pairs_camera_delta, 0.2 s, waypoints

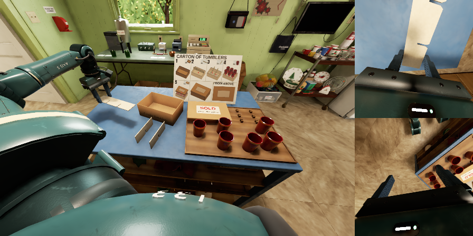R 361 37 127, 0 74 67, -82 -39 42, 110. L -378 -106 613, 0 74 68, -40 62 -68, 51. Base. Head 35 42. Camera 470, 0 -74 -67

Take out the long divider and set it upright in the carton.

R: position x=+2 y=+0 z=+0 rotation rx=+0.0 ry=-0.1 rz=+0.1 | L: position x=+1 y=-1 z=+0 rotation rx=+0.0 ry=-0.1 rz=+0.1 grip=-3 | base forward=-6 left=+5 turn_left=+0.0
